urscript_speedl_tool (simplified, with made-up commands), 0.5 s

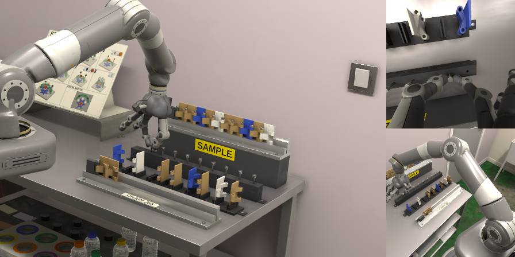R -87 689 2070, -5 100 5, -70 -7 71, 9, tips 0 -18 176, 30 125 157, 0 15 179, -30 122 159. Base. Camera 775, 2 29 96, 100 -8 0

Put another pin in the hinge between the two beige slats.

speedl(in_tool([0.020, 0.002, -0.103, 0.00, 0.00, 0.02]), a=5)
rq_move(255)
set_thumb([0.000, 0.013, -0.006])
set_index([0.000, -0.025, 0.020])
set_middle([0.000, -0.020, -0.012])
set_ring([0.000, -0.026, 0.022])
set_base([0.000, 0.000, 0.000])
